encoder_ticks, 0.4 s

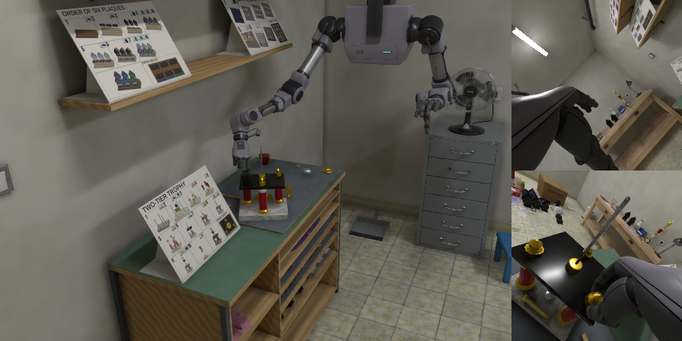R joints 30 20 54 45 -60 -53, 597 -405 184, 2 -3 -100, 84 54 0, 18, tips 15 30 124, 22 65 125, 5 63 126, -12 43 56, -28 41 50. L joints -30 12 136 0 -20 0, 421 286 427, 76 4 -65, -65 20 -74, 96, tips 15 12 123, 26 -105 124, 5 -106 125, -16 -106 122, -40 -102 103. Torso joints 681. Base. Camera 2246 535 975, -81 -44 -38, -46 89 -4
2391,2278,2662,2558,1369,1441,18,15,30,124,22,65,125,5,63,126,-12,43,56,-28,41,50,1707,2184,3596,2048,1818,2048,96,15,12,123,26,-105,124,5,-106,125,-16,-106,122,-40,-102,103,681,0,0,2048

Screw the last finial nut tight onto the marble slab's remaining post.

2289,2192,2780,2113,1495,2129,4,18,57,113,21,51,121,5,49,120,-12,42,56,-28,41,50,1707,2182,3597,2051,1817,2043,96,15,12,123,26,-105,124,5,-106,125,-16,-106,122,-40,-102,103,681,0,0,2048
